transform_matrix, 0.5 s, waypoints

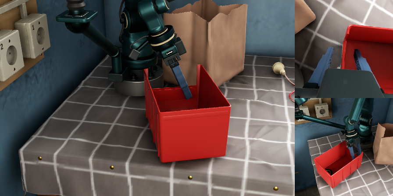R 158 -124 779, 36 12 -92, 38 -93 2, 44. Camera 305 -1090 1241, -22 87 -45, 97 24 -2
matrix: 0.853 0.377 0.362 0.158 0.357 -0.926 0.123 -0.124 0.382 0.025 -0.924 0.779; gripper: 0.044

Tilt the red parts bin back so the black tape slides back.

matrix: 0.853 0.376 0.362 0.137 0.357 -0.926 0.123 -0.129 0.382 0.024 -0.924 0.839
